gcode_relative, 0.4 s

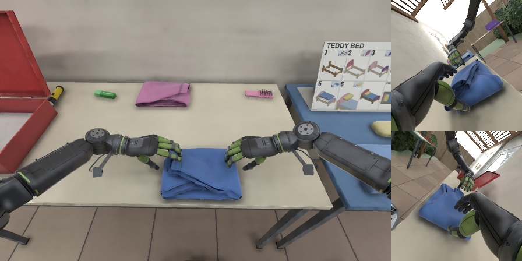R 434 -139 70, 0 41 -91, -1 91 41, 48, tips 15 15 124, 21 78 125, 4 78 125, -12 78 121, -28 81 109. L 447 97 70, -1 -62 -79, 1 79 -62, 90, tips 15 6 125, 21 -100 126, 4 -99 125, -13 -100 121, -27 -96 106. Base. Head 0 48. Camera 102 0 614, 67 0 -74, 0 -100 0

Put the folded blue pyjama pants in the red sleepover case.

T1 G91 G1 X-0.3 Y0.4 Z-19.3 A0.0 B0.1 C0.5 S48.0
T2 G91 G1 X0.0 Y-1.4 Z-10.5 A0.0 B0.0 C0.0 S90.0
